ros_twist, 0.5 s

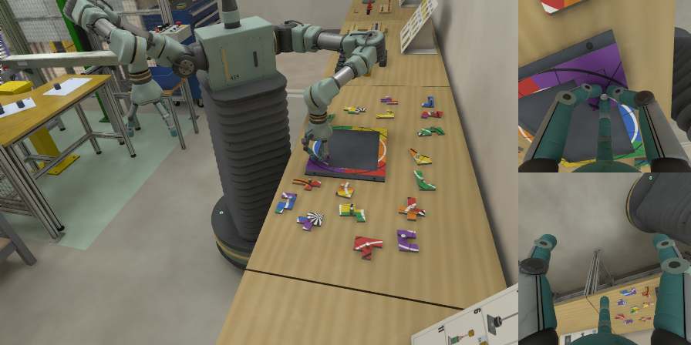R 361 -377 1080, 0 0 -100, 0 100 0, 142, tips 0 -82 147, 71 41 147, -71 41 147. L 461 132 850, 0 0 -100, -45 -89 0, 10, tips 0 12 147, 11 -6 146, -11 -7 146. Base. Camera 1393 -356 1578, -77 21 -60, 34 93 -11

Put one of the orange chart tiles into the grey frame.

right_twist: {linear: {x: 0.000, y: 0.000, z: 0.000}, angular: {x: 0.00, y: 0.00, z: 0.00}}
right_gripper: {position: 0.142}
right_thumb: {thumb_x: 0.000, thumb_y: 0.000, thumb_z: 0.000}
right_index: {index_x: 0.000, index_y: 0.000, index_z: 0.000}
right_middle: {middle_x: 0.000, middle_y: 0.000, middle_z: 0.000}
left_twist: {linear: {x: 0.012, y: -0.011, z: 0.058}, angular: {x: 0.00, y: 0.00, z: 0.18}}
left_gripper: {position: 0.021}
left_thumb: {thumb_x: 0.000, thumb_y: 0.014, thumb_z: 0.000}
left_index: {index_x: 0.007, index_y: -0.005, index_z: 0.001}
left_middle: {middle_x: -0.007, middle_y: -0.005, middle_z: 0.000}
cmd_vel: {linear: {x: 0.000, y: 0.000}, angular: {z: 0.000}}
